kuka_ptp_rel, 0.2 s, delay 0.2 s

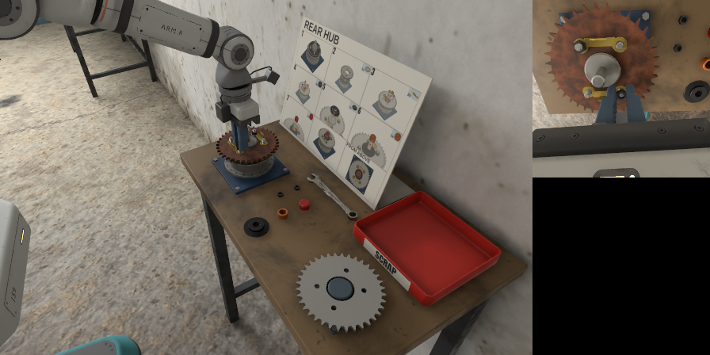R joints -9 41 79 0 60 -2, 681 103 102, 0 0 -100, 20 -98 0, 12. Torso joints 483. Base. Camera 498 -594 605, 25 72 -65, 93 -36 -4

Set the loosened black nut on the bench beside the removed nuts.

PTP_REL {A1 1.66, A2 -0.27, A3 -0.33, A4 0.13, A5 0.74, A6 -18.67}
GRIP(9.6)
